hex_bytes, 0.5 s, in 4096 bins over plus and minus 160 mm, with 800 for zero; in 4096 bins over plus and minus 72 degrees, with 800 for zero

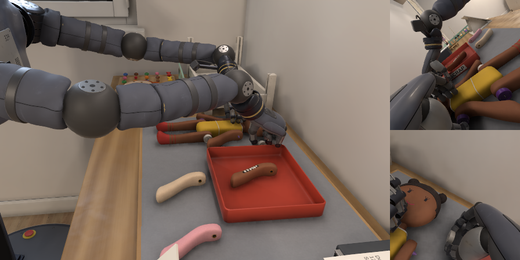R 188 411 723, -3 97 24, 99 -1 16, 11, tips 15 28 124, 16 66 125, 6 44 74, -10 40 66, -21 39 59. L 116 395 848, 9 93 -36, -14 37 92, 55, tips 15 -12 124, 21 -82 125, 4 -82 125, -13 -83 121, -27 -85 109. Base. Camera 1217, 1 46 89, 100 -2 0

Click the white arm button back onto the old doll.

8C46558177EC80084BFFF80D8717DD80C78D7DF8017F87DB8008007DB7FD8017D980080080080080080070C8008008008077F47F2800800800800800800800800800800800800
